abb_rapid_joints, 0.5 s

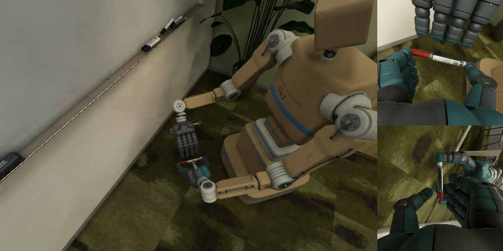R joints 33 12 70 61 -87 -85, 570 -67 476, -1 76 -65, 1 65 76, 37, tips 0 -33 181, 43 30 183, 14 30 183, -14 30 183, -43 30 183. L joints 31 5 62 58 -78 12, 560 8 424, 3 -79 -61, -97 -18 18, 129, tips 0 77 182, 43 -77 184, 14 -77 184, -14 -77 184, -43 -77 184. Torso joints 244. Camera 718 432 1478, -16 -55 -82, -96 27 1
T_ROB_R: MoveAbsJ [32.8,11.9,69.5,61.3,-87.2,-85.3], vmax, fine, tool0;
T_ROB_R: g_MoveTo 37.3;
T_ROB_R: Set_thumb [0.0,-32.8,180.6];
T_ROB_R: Set_index [42.7,30.3,183.4];
T_ROB_R: Set_middle [14.2,30.3,183.4];
T_ROB_R: Set_ring [-14.2,30.3,183.4];
T_ROB_R: Set_little [-42.7,30.3,183.4];
T_ROB_L: MoveAbsJ [31.3,5.0,62.5,58.4,-78.0,12.4], vmax, fine, tool0;
T_ROB_L: g_MoveTo 128.6;
T_ROB_L: Set_thumb [0.0,77.0,181.8];
T_ROB_L: Set_index [42.7,-77.5,184.1];
T_ROB_L: Set_middle [14.2,-77.4,184.1];
T_ROB_L: Set_ring [-14.2,-77.4,184.1];
T_ROB_L: Set_little [-42.7,-77.4,184.1];
Set_torso [243.6];

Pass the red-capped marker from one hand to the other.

T_ROB_R: MoveAbsJ [32.4,11.2,64.9,60.9,-86.4,-87.4], vmax, fine, tool0;
T_ROB_R: g_MoveTo 37.5;
T_ROB_R: Set_thumb [0.0,-32.9,180.8];
T_ROB_R: Set_index [42.7,30.4,183.4];
T_ROB_R: Set_middle [14.2,30.4,183.4];
T_ROB_R: Set_ring [-14.2,30.4,183.4];
T_ROB_R: Set_little [-42.7,30.4,183.4];
T_ROB_L: MoveAbsJ [31.4,4.5,57.4,58.3,-77.0,10.6], vmax, fine, tool0;
T_ROB_L: g_MoveTo 114.0;
T_ROB_L: Set_thumb [0.0,55.0,184.5];
T_ROB_L: Set_index [42.7,-67.7,185.6];
T_ROB_L: Set_middle [14.2,-68.3,185.5];
T_ROB_L: Set_ring [-14.2,-69.4,185.8];
T_ROB_L: Set_little [-42.7,-69.4,185.8];
Set_torso [295.5];
